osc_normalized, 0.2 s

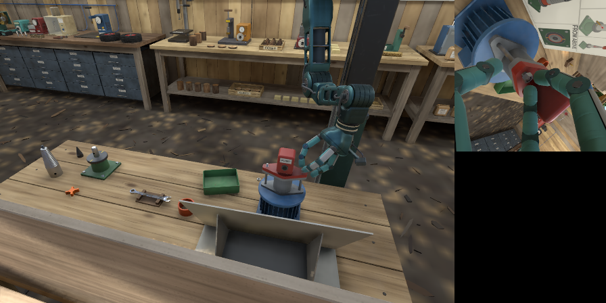R 18 416 214, 59 36 -72, 62 37 69, 32, tips 0 -46 152, 12 7 152, -12 7 152. Base. Camera 50 1076 692, 27 -78 -56, -95 -32 -1

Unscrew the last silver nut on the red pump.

[-0.002, 0.023, -0.001, -0.001, -0.002, -0.675, 0.55, 0.000, 0.000, 0.000, 0.000, 0.000, 0.000, 0.001, 0.002, 0.006, 0.000, 0.000, 0.000]
